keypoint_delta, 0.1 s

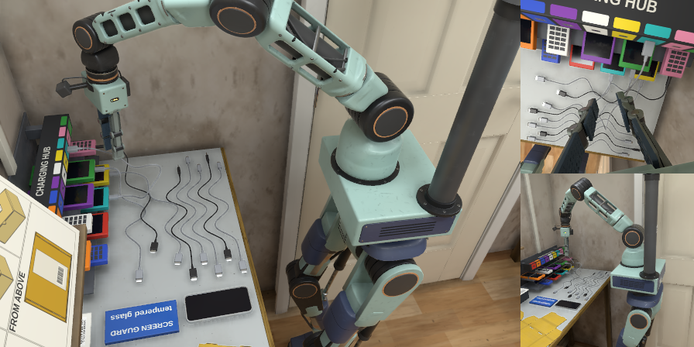R -320 720 877, -5 100 -3, -62 0 79, 35. Base. Camera 929, 2 67 74, 100 -3 0

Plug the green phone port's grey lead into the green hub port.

R520508454509500503490500484
